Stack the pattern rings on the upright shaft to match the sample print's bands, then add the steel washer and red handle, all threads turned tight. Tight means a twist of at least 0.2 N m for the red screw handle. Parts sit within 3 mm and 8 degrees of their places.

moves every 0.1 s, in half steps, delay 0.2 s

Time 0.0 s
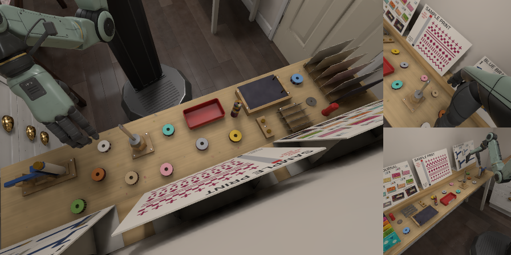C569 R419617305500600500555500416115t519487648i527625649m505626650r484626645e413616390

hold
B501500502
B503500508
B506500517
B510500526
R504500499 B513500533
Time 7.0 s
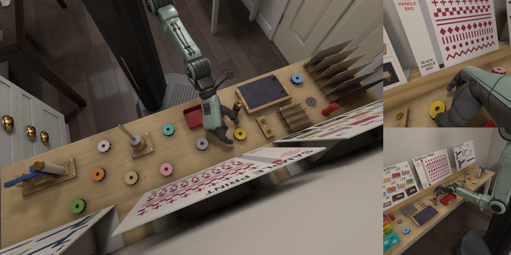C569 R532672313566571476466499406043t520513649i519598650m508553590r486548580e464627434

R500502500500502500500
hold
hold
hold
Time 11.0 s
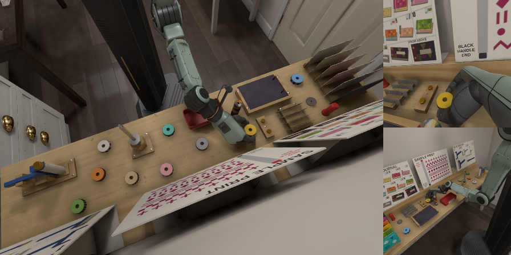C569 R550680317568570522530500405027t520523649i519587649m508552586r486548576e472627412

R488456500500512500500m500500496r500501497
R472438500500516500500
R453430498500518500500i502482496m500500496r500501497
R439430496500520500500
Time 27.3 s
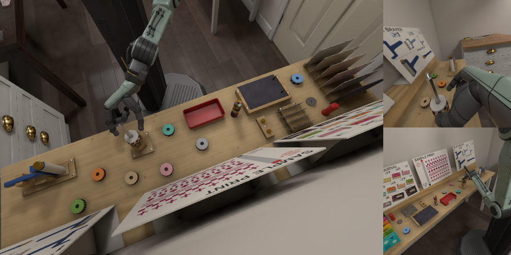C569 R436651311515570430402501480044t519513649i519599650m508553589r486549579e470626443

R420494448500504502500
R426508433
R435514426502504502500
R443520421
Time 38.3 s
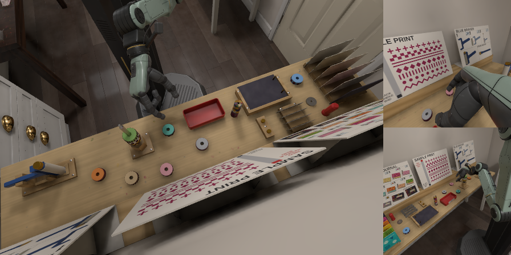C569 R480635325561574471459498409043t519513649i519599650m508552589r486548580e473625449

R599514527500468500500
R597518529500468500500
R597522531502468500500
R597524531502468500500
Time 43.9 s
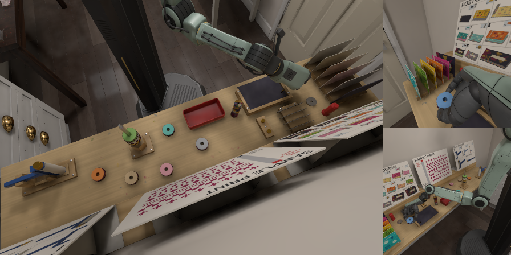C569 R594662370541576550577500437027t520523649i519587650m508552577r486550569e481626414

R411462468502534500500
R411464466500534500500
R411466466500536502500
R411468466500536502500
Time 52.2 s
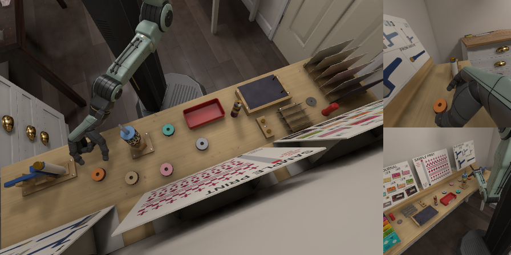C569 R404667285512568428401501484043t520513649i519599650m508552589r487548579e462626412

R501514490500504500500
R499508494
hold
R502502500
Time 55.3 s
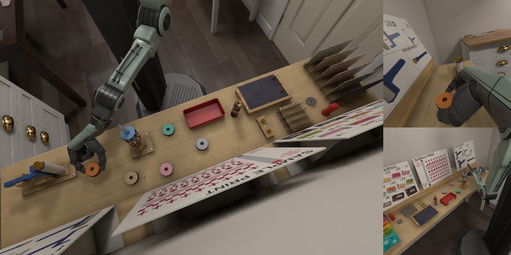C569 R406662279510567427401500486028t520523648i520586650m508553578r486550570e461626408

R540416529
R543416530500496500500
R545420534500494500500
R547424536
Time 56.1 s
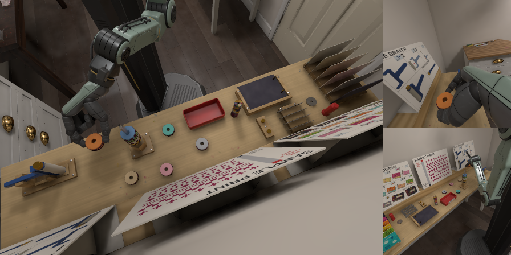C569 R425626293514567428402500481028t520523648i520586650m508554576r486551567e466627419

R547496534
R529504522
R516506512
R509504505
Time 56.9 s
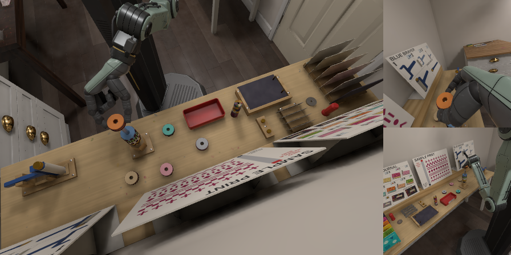C569 R440621305517567428402500478028t520523648i520586650m508554576r486551567e468627430

hold
R500506500
R500514500502498500500t503518497r500501500
R500522500
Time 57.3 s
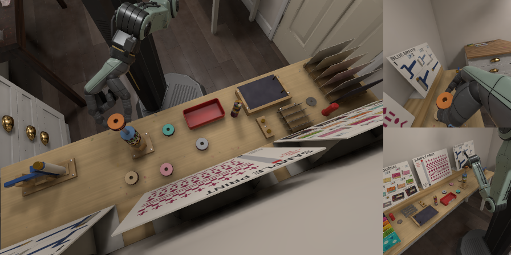C569 R440621305517567428403501477028t520523648i520586650m508554576r486551567e468627431

R500526500
R500528500
R500528500
R500534500
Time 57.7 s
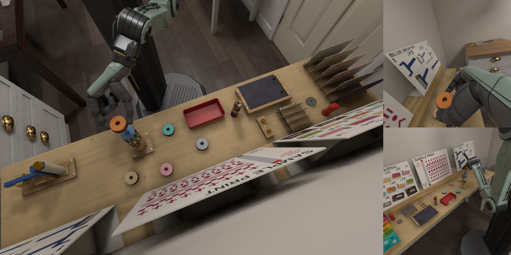C569 R440626305518568429403501476028t521523649i520586650m508554576r486552567e468627432

R500544500
R500546502
R500540502t500518497
R500526500
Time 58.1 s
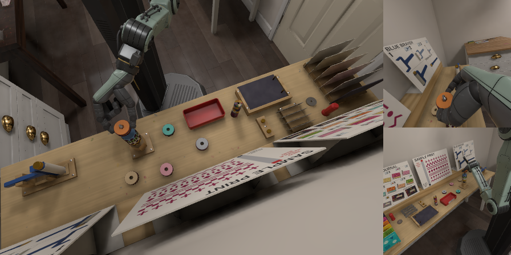C569 R440634305518568429403501476028t521523649i520586650m508554576r486552567e469627436

R500516500
hold
hold
hold
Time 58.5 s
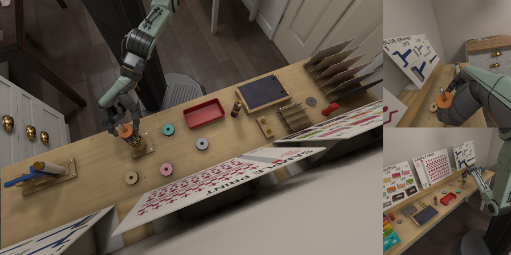C569 R440640305518568429403501476028t520523649i520586650m508554576r486552567e469627438

R500502500t501509499i501491499
Rt501500500i500499500
Rt500499500i500501500
hold
Rt500499500i500501500
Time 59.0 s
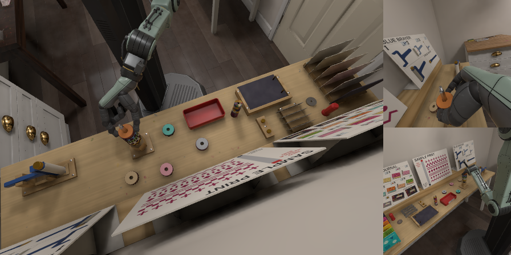C569 R440641305518568429403501476029t520522649i520587650m508554576r486552567e469627438

hold
Rt500495500i500505500m500500501r500500501
Rt499493500i500510500m500499506r500498505
Rt499493500i500510500m500498509r500499506
Ri500506500m500498509r500499506
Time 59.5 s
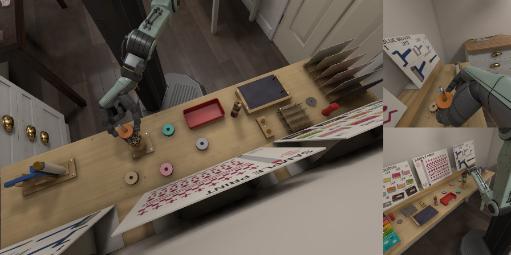C569 R440641305518568429403501476037t520517649i520593650m508554578r486551569e469627438

R500498500m500500507r500499506
R501498508r500499505
R502496528500506500500m500500503r500498505
R508500545502512502500
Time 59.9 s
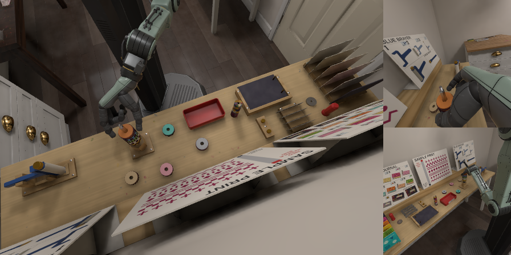C569 R440641305518568429403501476044t519513649i520599650m508553588r487550577e469627439

R527516553502518502500t500501500
R544534555502520500500
R554546543502520500500
R559550530504518499500
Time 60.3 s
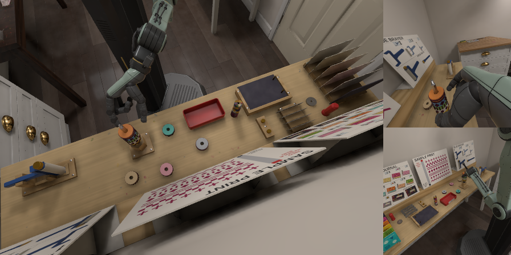C569 R444643315510569428401500487043t519513649i520599650m508552589r487548579e468625446

R564556522504516499500
R567562519504516499500
R565568517504518499500
R558572510504518499500
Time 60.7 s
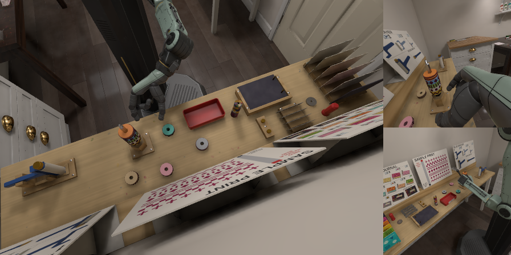C569 R457655322499570429400500501043t519513649i520599650m508552589r487548580e461625448

R547566504504516499500
R528550496504510497500
R513532494504506497500
R506518497
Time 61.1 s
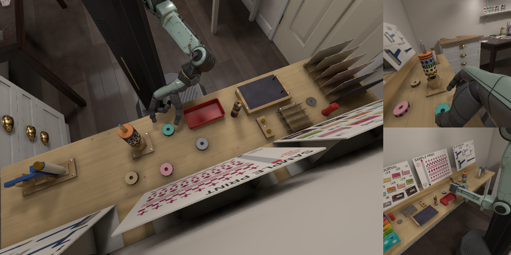C569 R468669324489571430401499514043t519513649i520599650m508552589r487548580e461627437

R504510497
R502506498500502500500
hold
hold
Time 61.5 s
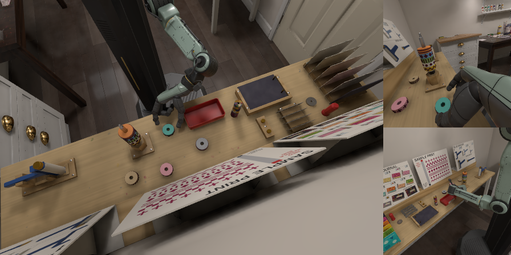C569 R469673323488572431401500517043t519513649i520599650m508552589r487548580e463627434

hold
hold
R497512496t500503500i500498500
R497526490t500505500i500496500
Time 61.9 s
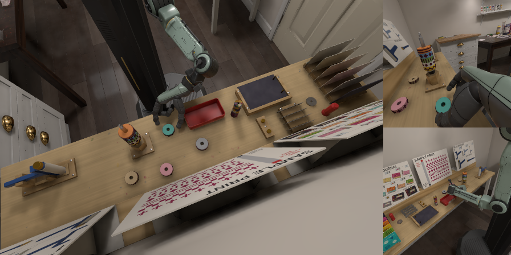C569 R469673323488572431402500517043t519513649i520599650m508552589r487548580e463627434

R498528488t500505500
R499524490t500504500i500495500
R499518492t500504500i500495500
R499512496t500504500i500495500
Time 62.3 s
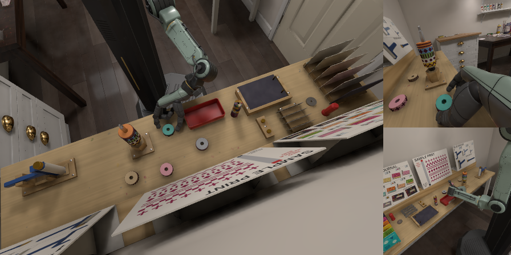C569 R468678321488572431402500517037t519518649i520596650m508552589r487548580e464627432

Rt500504500i500494500
R500502500502498500500t500504500i500494500
Ri500494500
Ri500496499
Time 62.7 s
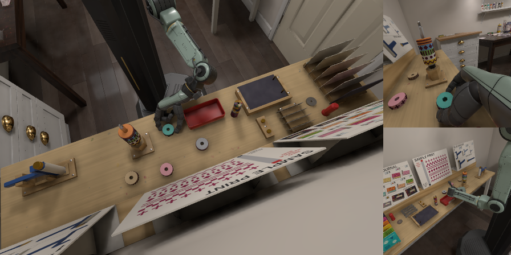C569 R468680320488572431401500517030t520521649i520589650m508552589r487548580e465627431

Rt500509498i501490498m500500497r500500498
Rt500516497i502484497m500500496r500500496
Rt500519496i502483496
Rt500519496i502482496m500500496r500500496
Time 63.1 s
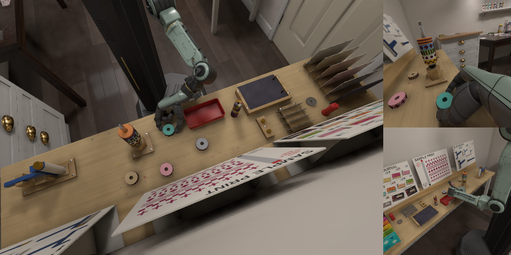C569 R468680320489572432401500516028t521522649i520587650m508552588r487548579e464627431

R500496500m500500496r500500497
R498478498500496500500m500500496r500500497
R495454497500490500500m500500496r500501497
R489430495500484500500
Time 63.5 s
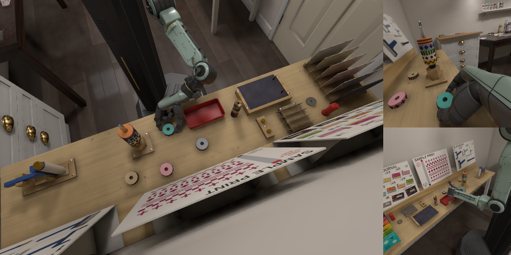C569 R468680320489572432401500516027t520523648i519587650m508552583r487548574e464627431

R483412494500480500500m500500496r500501497
R477404491498478500500
R474400487498476500500m500501497r500501497
R472400484498476500500
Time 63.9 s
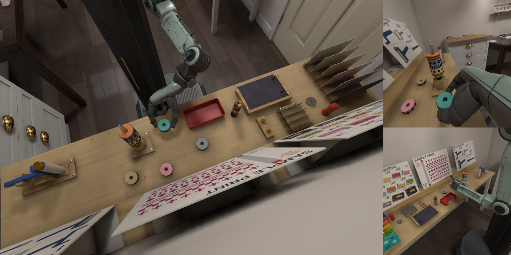C569 R466663319498573431400500503027t520523648i519587650m508552578r486549570e462627438

R470402484498478500500
R469402482498478500500m500501499r500502499
R467402482498476502500
R463404481498476502500
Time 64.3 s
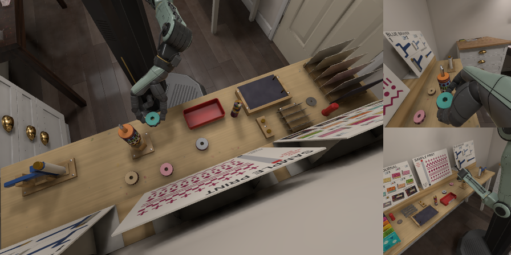C569 R460641316511572432401501484028t520523648i519587650m508553576r486550568e463626443

R459414477500478500500
R450446471500480500500
R441482466498482502500
R446500471498486502500
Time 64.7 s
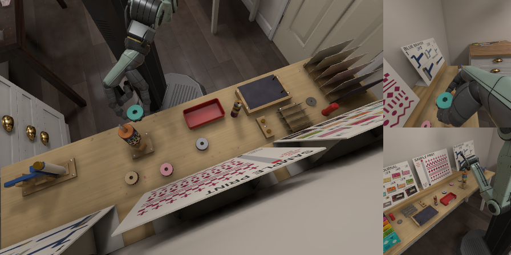C569 R450620310525572436407501465028t520523648i519587650m508554575r486552567e468627433

R461506481498492500500
R476506487498496500500
R487506492500498502500
R494504497
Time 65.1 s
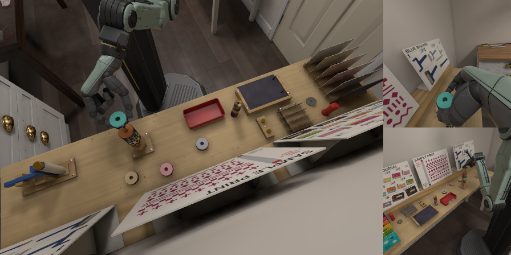C569 R441620305530572437410500457028t520523648i519587650m508554575r486552567e468627429

R498502498500500500500
hold
hold
R500502500
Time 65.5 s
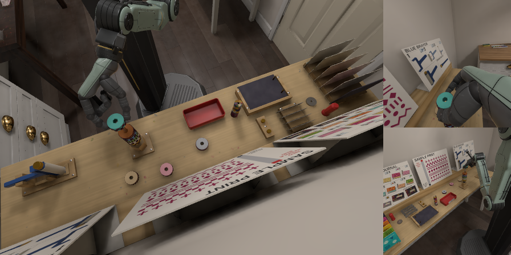C569 R440621305530572438410500456028t520523648i519587650m508554575r486552567e468627427

R500508500500498500500
R500514500500496500500
R500518500
R500520500
R500522500
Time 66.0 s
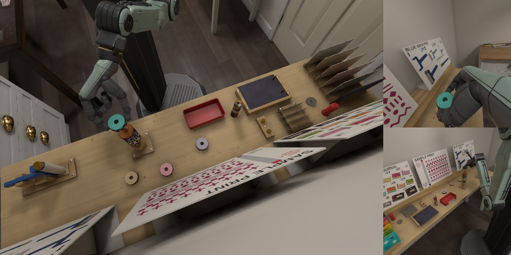C569 R440623304531572438411500455028t520523648i519587650m508554575r486552567e469627429

R500524502
R500524502
R500526500
R500530500
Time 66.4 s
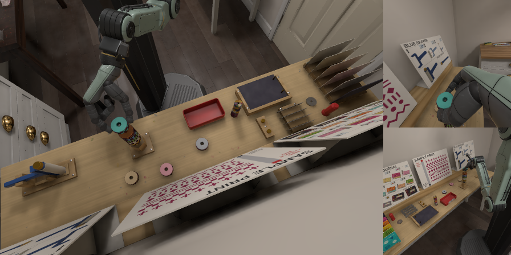C569 R440628305531572438411500455028t520523648i519587650m508554575r486552567e469627431

R500528500
R500522500
R500512500500500500500
R500506502
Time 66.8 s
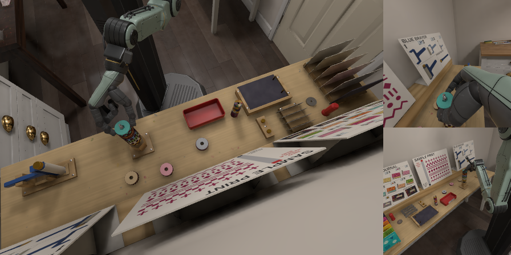C569 R440634304531572438411500455028t520523648i519587650m508554575r486552567e470627433

hold
R500500500
hold
Rt500514498i502486498
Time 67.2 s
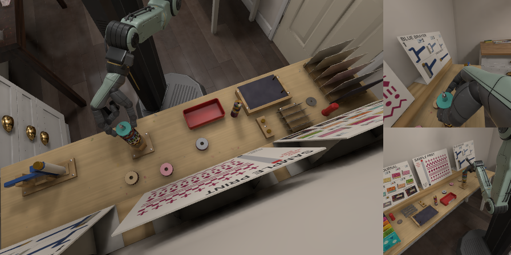C569 R440636305531572438411500455028t520523648i519587650m508554575r486552567e470627434

R500502500t500505499i501495499
Rt500499500i500501500
hold
Rt500499500
R500498500i500501500
Rt500497500i500503500
Rt500493500i500508500m500499504r500498503
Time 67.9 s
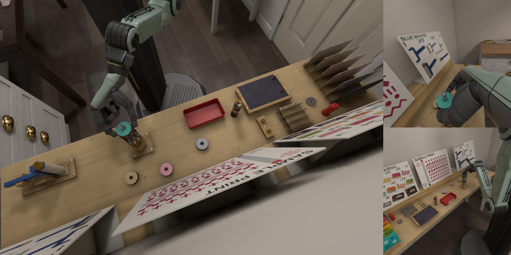C569 R440636305531572438411500455031t520521648i519589650m508554575r486552567e470627434

Rt500491500i500510500m500498508r500497507
Rt500495500i500507500m500499510r500497508
Rm500499508r500498508
R500498500m500500506
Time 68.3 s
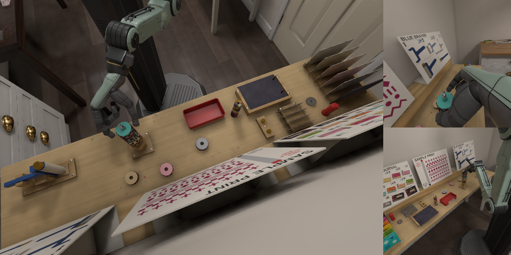C569 R440636304531572438411500455042t520514648i519597650m508552581r487549572e470627434

R501480504500504500500r500500504
R503458508500510500500
R518440500500518500500m500501501
R539434487500524500500
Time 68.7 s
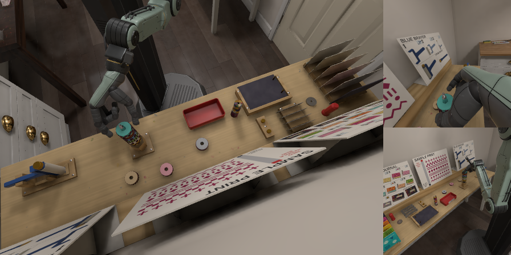C569 R440633305530572438410500457043t520513648i519599650m508552589r487548579e470627434

R555456472500524500500
R565482461500520500500
R570506454498520498500
R572532454498522498500
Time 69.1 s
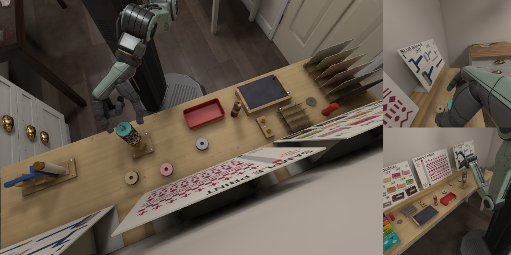C569 R451622300517572433403499475043t520513648i519599650m508553589r487548580e468627423

R567558460498524500500
R554576468498524500500
R539588476500522498500
R528594482500520498500
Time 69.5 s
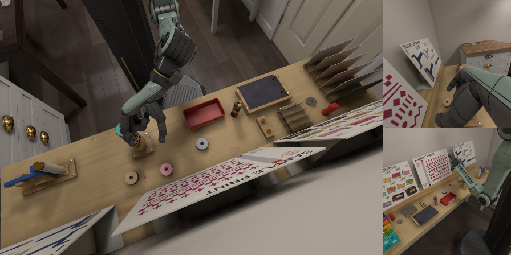C569 R463631291505571429400499491043t520513648i519599650m508553589r487548580e470627415

R518596485500520498500
R514596484500520498500
R512594484500520500500
R508588485500518500500
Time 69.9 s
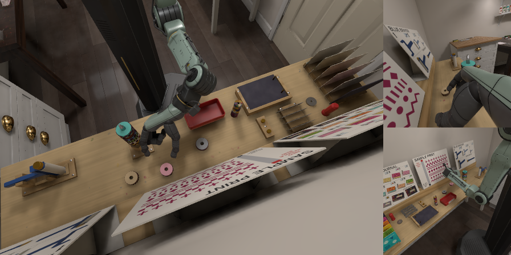C569 R469655287493570429401500510043t520513648i519599650m508553589r487548580e474626407

R502570488500514498500
R501546492500510498500
R501526496502506500500
R500514498502504500500
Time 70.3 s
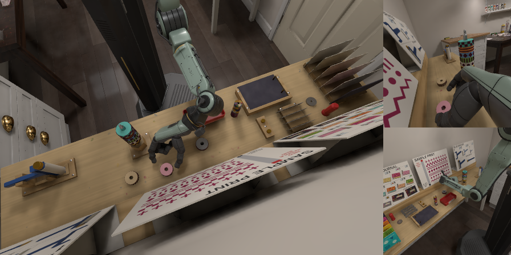C569 R469670284485569429402500521043t520513648i519599650m508553589r487548580e477624401

R500508498
R500504498
hold
hold
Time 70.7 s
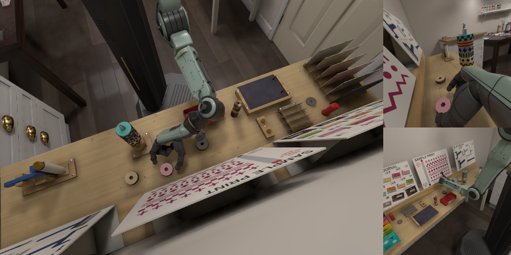C569 R469673283483570430403500524043t520513648i519599650m508553589r487548580e479623398

hold
hold
R499512496t500504500i500497500
R497526490t500506500i500495500
R496528488i500495500
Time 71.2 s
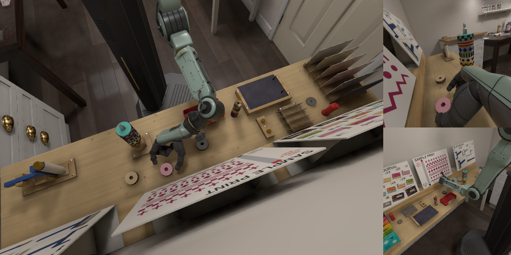C569 R469673283483570430403500524043t520513648i519599650m508553589r487548580e479623398

R497524490t500504500i500495500
R497518494t499504500i500495500
R500512498t500503500i500495500
Rt500503500i500495500
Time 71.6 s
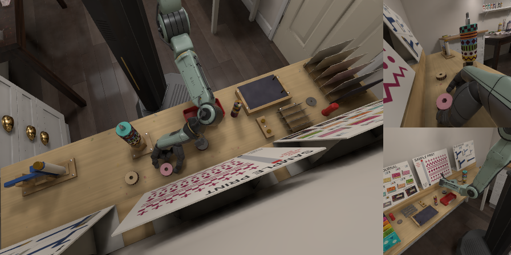C569 R468679281483570430403500524034t520519648i519593650m508553589r487548580e479622394

R500502500t500503500i500495500
Rt500499500i500499500
Rt500506499i501494499m500500499r500500499
Rt501513498i502487497m500499496r500500496
Rt501518497i502483496
Rm500500496r500500496
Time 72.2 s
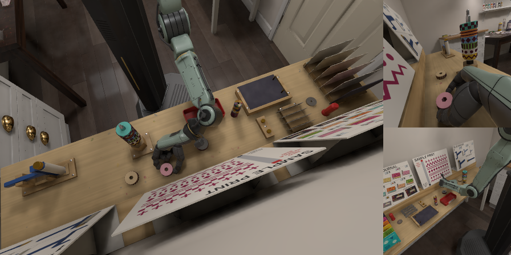C569 R468680281483570430403500524030t520521648i520588650m508553589r487548580e480622394

Rt500519497i502484497m500500496r500500497
R498496500m500500496r500500497
R498476500500496500500m500500496r500501497
R498454500500492500500t501517497i502483497m500500496r500501497
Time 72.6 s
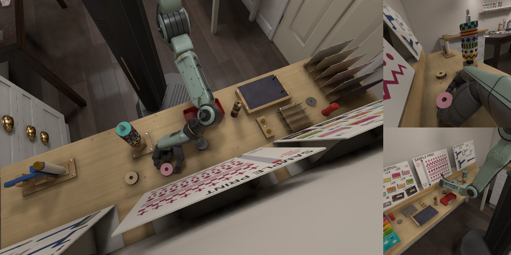C569 R468680281483570430403500524028t520522648i520586649m508552584r487549575e480622394

R498432500500490500500
R496420503498488500500m500500497r500501497
R496414503498488500500
R494414503500488500500m500501498r500501497
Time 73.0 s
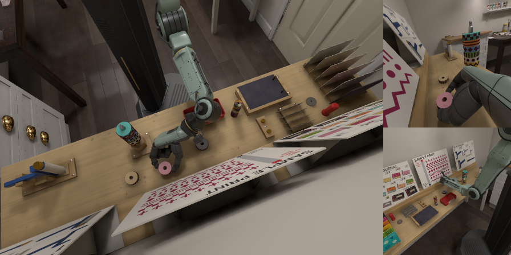C569 R468671281487570430402500519027t519523648i519587650m508552579r487550571e478623398

R491408505500486500500
R487402508498484502500
R482400513498484500500
R476402519500484500500
